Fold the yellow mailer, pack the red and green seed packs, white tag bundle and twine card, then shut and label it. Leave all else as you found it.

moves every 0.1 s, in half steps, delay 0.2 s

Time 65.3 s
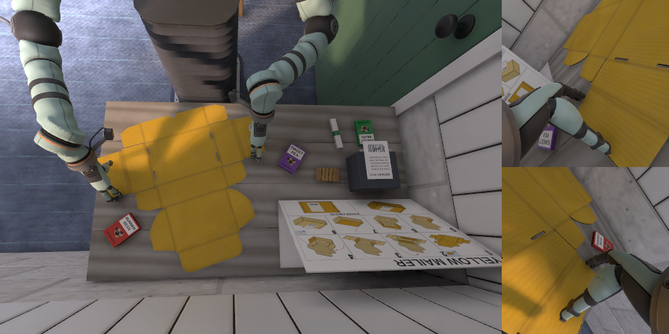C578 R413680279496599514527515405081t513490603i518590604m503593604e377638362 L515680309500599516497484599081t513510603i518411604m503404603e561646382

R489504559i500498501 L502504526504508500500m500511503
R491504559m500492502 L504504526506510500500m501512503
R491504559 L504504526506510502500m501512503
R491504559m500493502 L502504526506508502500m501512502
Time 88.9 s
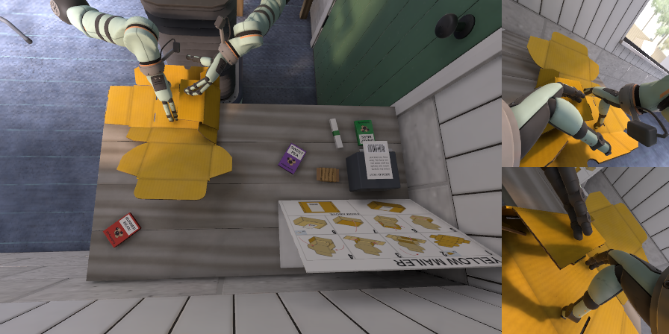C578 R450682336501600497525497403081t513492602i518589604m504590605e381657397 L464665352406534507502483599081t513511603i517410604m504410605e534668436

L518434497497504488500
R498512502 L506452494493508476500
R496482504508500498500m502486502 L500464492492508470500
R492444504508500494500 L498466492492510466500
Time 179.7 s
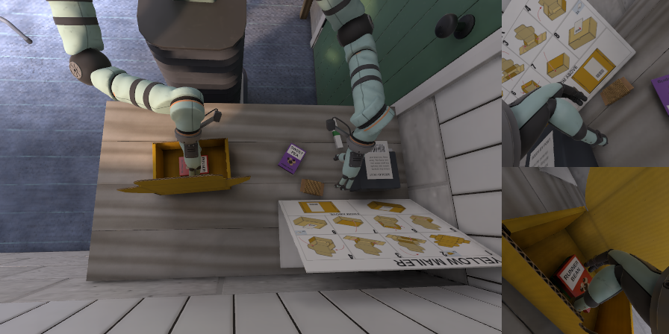C578 R470678288483598498511500401072t513498605i518582606m504582605e408646344 L575670281500600500499500600069t513501605i518420605m504420605e582640376

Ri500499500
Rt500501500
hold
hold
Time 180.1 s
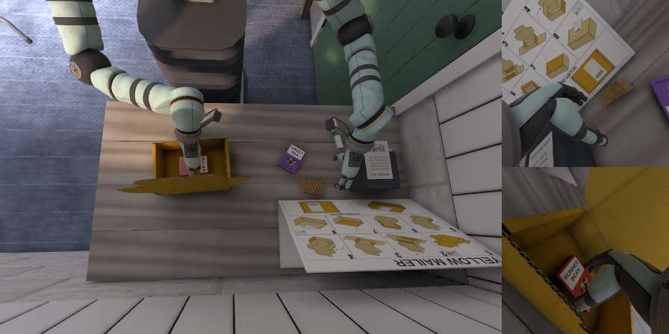C578 R470678288483599498511500401070t513498605i518581606m504581605e408646344 L574670282500600500499500600069t513501605i518420605m504420605e581640376

R498456502502486498500 L480498493498508500500t500497500i500503500m500504500
R492418500504472494500 L459502482498516500500m500502500
R470416500504466492500 L453504479500518500500t500500499i500502500
R446430497504466494500e427472484 L453506481500518500500t500499500i500502500m500501500
R426454495504466494500 L451504481500518500500t500491501i500507501m500505500
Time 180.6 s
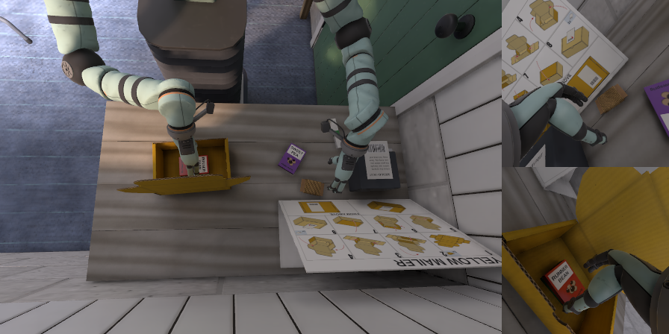C578 R467665287487599497528501404070t513498605i518581606m504581605e402643341 L567671278500600500509500600064t513499605i518423605m504422605e579641373

R409474494504466494500 L455502483500516500500t500497500i500502500m500501500
R403484494506466494500 L473500492500510500500t500490500i500505500m500503500
R403488492506468492500 Lt500504499i500497499m500498500
R405490488504468492500
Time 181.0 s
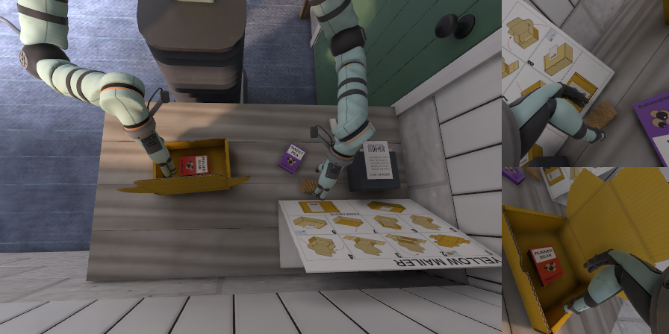C578 R449658286492600497552502415070t513498605i518581606m504581605e381638343 L559672274500600500520500598055t513494605i518427606m504425605e576642368

R409490488504466494500 L500496502i500496500
R424482507504468494500e448482527
R443474525504472494500
R465476524504482496500
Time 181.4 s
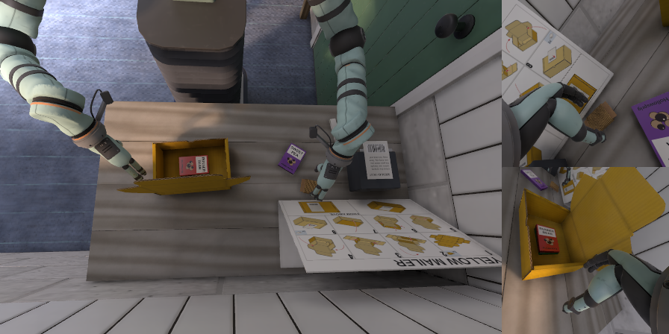C578 R430656285498600499572500431070t513498605i518581606m504581605e365633350 L559672274500600500520500598062t513497604i518423605m504423605e576642368

R485486513502492500500
hold
R500498502
hold
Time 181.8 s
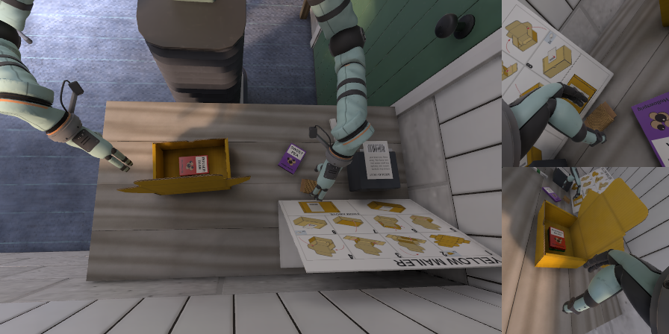C578 R426653288500600500578500437070t513498605i518581606m504581605e360631353 L559672274500600500520500598062t513498604i518423606m504423605e576642368

hold
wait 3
L502498502
hold
hold
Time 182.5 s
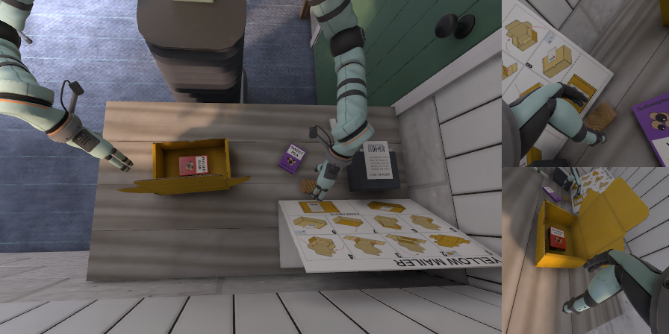C578 R426653288499600500578500437070t513498605i518581606m504581605e360631353 L559672274500600500520500598062t513498604i518423606m504423605e576642368

hold
L500520502
L502542502e482520503
L502538502
